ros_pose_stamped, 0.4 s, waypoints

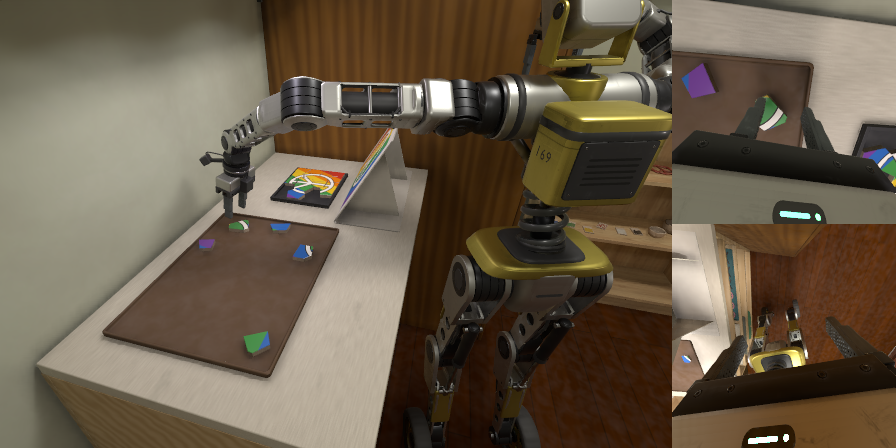R 321 -118 1257, 0 0 -100, 0 -100 0, 110. L 238 732 917, 9 18 -98, 89 -46 0, 50. Base. Camera -667 501 1441, 84 -5 -54, -6 -100 0
right_pose: {position: {x: 0.3207, y: -0.1177, z: 1.2573}, orientation: {x: -1.000, y: 0.001, z: 0.001, w: 0.001}}
right_gripper: {position: 0.1100}
left_pose: {position: {x: 0.2381, y: 0.7318, z: 0.9172}, orientation: {x: -0.851, y: -0.516, z: -0.087, w: 0.052}}
left_gripper: {position: 0.0504}
base: {forward: 0.0000, left: 0.0000, turn_left: 0.000}

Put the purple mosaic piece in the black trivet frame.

right_pose: {position: {x: 0.3206, y: -0.1176, z: 1.2576}, orientation: {x: -1.000, y: 0.001, z: 0.001, w: 0.000}}
left_pose: {position: {x: 0.1288, y: 0.7948, z: 0.9111}, orientation: {x: -0.725, y: -0.684, z: -0.054, w: 0.052}}
base: {forward: -0.0002, left: 0.0000, turn_left: 0.000}
